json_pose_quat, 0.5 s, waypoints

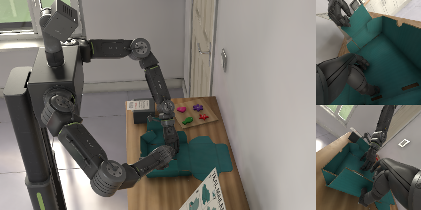R 448 -113 100, 6 21 -98, 27 94 22, 31, tips 13 9 91, 13 68 91, 5 37 62, -8 34 55, -18 33 50. L 478 49 14, 0 0 -100, -17 98 0, 59, tips 13 -3 104, 18 -77 105, 4 -73 104, -10 -75 102, -23 -76 91. Base. Camera 363 -1424 1397, 4 80 -60, 100 -6 -2
{"right": {"position": [0.448, -0.113, 0.100], "rotation": [0.017, 0.137, 0.984, 0.110], "gripper": 0.031, "thumb": [0.013, 0.009, 0.091], "index": [0.013, 0.068, 0.091], "middle": [0.005, 0.037, 0.062], "ring": [-0.008, 0.034, 0.055], "little": [-0.018, 0.033, 0.050]}, "left": {"position": [0.478, 0.049, 0.014], "rotation": [0.001, 0.087, -0.996, 0.000], "gripper": 0.059, "thumb": [0.013, -0.003, 0.104], "index": [0.018, -0.077, 0.105], "middle": [0.004, -0.073, 0.104], "ring": [-0.010, -0.075, 0.102], "little": [-0.023, -0.076, 0.091]}, "base": [0.000, 0.000, 0.000]}

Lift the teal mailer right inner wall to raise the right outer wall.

{"right": {"position": [0.452, -0.048, 0.092], "rotation": [-0.002, 0.139, 0.990, -0.009], "gripper": 0.029, "thumb": [0.013, 0.010, 0.090], "index": [0.012, 0.068, 0.091], "middle": [0.005, 0.037, 0.063], "ring": [-0.008, 0.033, 0.055]}, "left": {"position": [0.477, 0.052, 0.000], "rotation": [0.002, 0.087, -0.996, -0.001], "gripper": 0.055, "thumb": [0.013, -0.007, 0.105], "index": [0.018, -0.073, 0.105], "middle": [0.004, -0.073, 0.105]}}
